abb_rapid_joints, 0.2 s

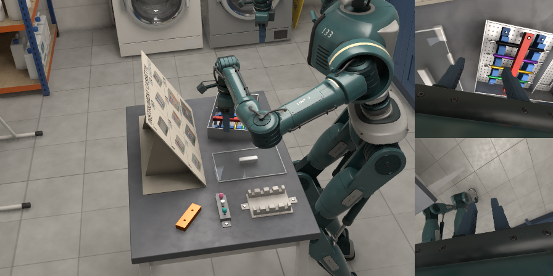R joints 106 97 -102 131 -89 95 43, 293 -387 952, -1 0 -100, -14 -99 0, 26. L joints 72 28 -77 105 75 -98 63, 423 80 890, 1 0 -100, -19 -98 -1, 67. Torso joints 369. Base. Camera 385 1587 1968, 6 -79 -60, -100 -3 -5
T_ROB_R: MoveAbsJ [105.8,96.6,-101.5,130.8,-88.6,94.7,42.5], vmax, fine, tool0;
T_ROB_R: g_MoveTo 26.3;
T_ROB_L: MoveAbsJ [71.8,28.4,-76.8,105.0,75.2,-98.2,62.7], vmax, fine, tool0;
T_ROB_L: g_MoveTo 66.8;
Set_torso [369.5];
Set_base [0.0,0.0,0.0];

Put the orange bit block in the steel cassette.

T_ROB_L: MoveAbsJ [71.0,36.6,-75.5,106.3,76.0,-97.2,54.0], vmax, fine, tool0;
T_ROB_L: g_MoveTo 102.3;
Set_base [0.1,0.1,0.0];
